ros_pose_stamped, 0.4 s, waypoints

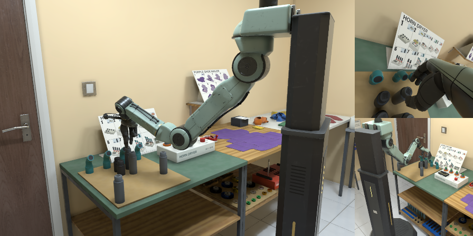R 761 -45 156, 1 0 -100, 53 -85 0, 43, tips 19 25 148, 31 87 150, 8 88 150, -13 48 80. Base. Camera -232 968 584, 54 -82 -21, -84 -55 -2
pose: {position: {x: 0.7609, y: -0.0447, z: 0.1565}, orientation: {x: 0.961, y: 0.278, z: 0.002, w: 0.001}}
gripper: {position: 0.0434}
thumb: {thumb_x: 0.0195, thumb_y: 0.0249, thumb_z: 0.1484}
index: {index_x: 0.0308, index_y: 0.0872, index_z: 0.1502}
middle: {middle_x: 0.0081, middle_y: 0.0875, middle_z: 0.1500}
ring: {ring_x: -0.0133, ring_y: 0.0483, ring_z: 0.0803}
base: {forward: 0.0000, left: 0.0000, turn_left: 0.000}

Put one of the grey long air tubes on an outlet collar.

pose: {position: {x: 0.7600, y: -0.0446, z: 0.1323}, orientation: {x: 0.961, y: 0.276, z: -0.001, w: 0.000}}
gripper: {position: 0.0438}
thumb: {thumb_x: 0.0196, thumb_y: 0.0254, thumb_z: 0.1488}
index: {index_x: 0.0308, index_y: 0.0858, index_z: 0.1502}
middle: {middle_x: 0.0081, middle_y: 0.0873, middle_z: 0.1496}
ring: {ring_x: -0.0133, ring_y: 0.0476, ring_z: 0.0798}
